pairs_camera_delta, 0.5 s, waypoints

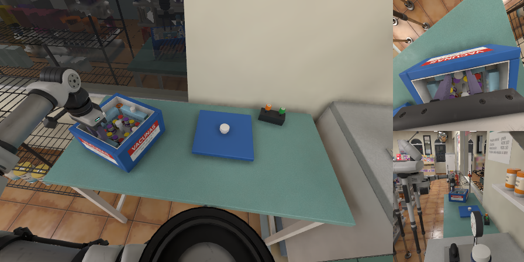R -344 14 611, 0 64 77, -88 -36 30, 34. Base. Head 8 50. Camera 600, 0 -64 -77

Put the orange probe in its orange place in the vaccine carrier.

position x=+58 y=-35 z=-14 rotation rx=+0.1 ry=+6.9 rz=+8.4 | base forward=+0 left=+0 turn_left=+0.0
